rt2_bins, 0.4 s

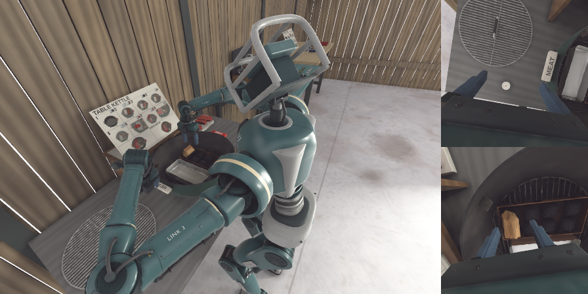R 531 -133 213, 0 -1 -100, -100 -9 0, 63. L 390 304 300, 30 0 -95, -1 -100 0, 110. Base. Camera -122 529 856, 45 -65 -61, -85 -52 -7

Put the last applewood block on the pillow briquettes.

0 108 90 143 126 129 185 97 128 128 128 128 128 128 0 128 128 128
